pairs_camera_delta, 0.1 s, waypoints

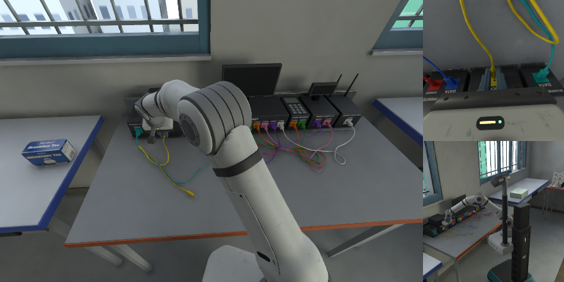R -211 -29 799, -2 37 93, -100 5 -5, 11. Base. Head 17 46. Camera 603, 0 -70 -72

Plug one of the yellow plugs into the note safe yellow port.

position x=+0 y=-4 z=+4 rotation rx=-0.2 ry=+0.0 rz=-0.1 grip=-11 | base forward=-1 left=+0 turn_left=+0.0 | head pan=-0.3 tilt=-0.1
